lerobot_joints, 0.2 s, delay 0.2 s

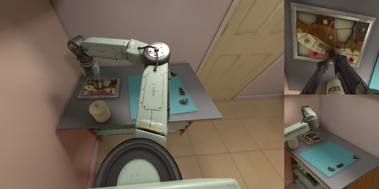R joints 19 106 -92 90 -75 88 64, 718 245 79, 0 0 -100, 11 -99 0, 11. Torso joints 498. Base. Camera 232 -5 541, 63 -4 -77, -7 -100 0
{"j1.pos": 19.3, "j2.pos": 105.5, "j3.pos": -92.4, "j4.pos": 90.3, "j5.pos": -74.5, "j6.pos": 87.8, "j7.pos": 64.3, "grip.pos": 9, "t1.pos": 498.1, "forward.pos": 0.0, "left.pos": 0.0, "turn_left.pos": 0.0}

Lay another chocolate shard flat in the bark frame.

{"j1.pos": 5.8, "j2.pos": 104.7, "j3.pos": -95.0, "j4.pos": 80.9, "j5.pos": -74.9, "j6.pos": 87.5, "j7.pos": 72.4, "grip.pos": 8, "t1.pos": 498.1, "forward.pos": -0.1, "left.pos": 0.2, "turn_left.pos": 0.0}
